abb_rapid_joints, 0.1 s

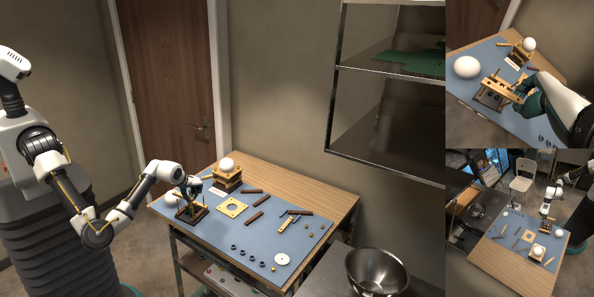R joints 3 46 118 48 -74 5, 448 -348 151, 1 2 -100, 96 29 2, 12, tips 15 33 124, 24 59 125, 6 60 125, -10 42 57, -22 42 51. Torso joints 443. Base. Camera -103 -1313 983, 53 70 -48, 78 -62 -5
MoveAbsJ [3.2,45.6,118.2,48.1,-74.3,4.7], vmax, fine, tool0;
g_MoveTo 11.7;
Set_thumb [14.8,33.1,124.0];
Set_index [24.0,59.5,125.4];
Set_middle [5.9,60.1,124.9];
Set_ring [-10.2,41.8,56.5];
Set_little [-21.6,41.7,51.2];
Set_torso [442.7];
Set_base [0.0,0.0,0.0];

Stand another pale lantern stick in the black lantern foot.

MoveAbsJ [2.5,44.9,117.2,47.8,-73.2,3.8], vmax, fine, tool0;
g_MoveTo 0.0;
Set_thumb [15.9,42.9,121.0];
Set_index [23.1,54.2,123.8];
Set_middle [6.0,55.7,123.0];
Set_ring [-10.5,41.6,56.8];
Set_little [-21.1,41.2,51.4];
